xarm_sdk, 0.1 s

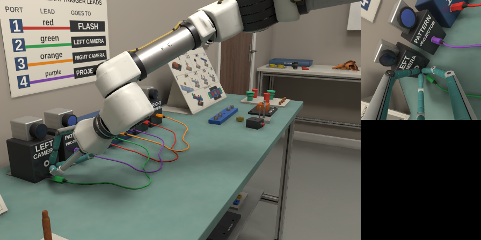R 712 242 44, 77 24 -59, -56 -18 -81, 7, tips 0 -10 200, 8 5 200, -8 5 200. Base. Camera -27 539 371, 68 -67 -28, -70 -71 0
arm.set_servo_cartesian([711.6, 242.3, 43.7, -126.1, -0.1, -72.6])
arm.set_gripper_position(32)
arm.move_thumb(0.0, -9.9, 199.9)
arm.move_index(8.4, 4.6, 199.7)
arm.move_middle(-8.2, 4.7, 199.6)
base.move(0.0, 0.0, 0.0)

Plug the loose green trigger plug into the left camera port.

arm.set_servo_cartesian([679.6, 230.6, 57.5, -129.5, 0.0, -69.4])
arm.set_gripper_position(152)
arm.move_thumb(0.0, -23.2, 199.9)
arm.move_index(19.8, 11.8, 199.7)
arm.move_middle(-20.1, 11.9, 199.6)
base.move(-0.2, 0.0, 0.0)
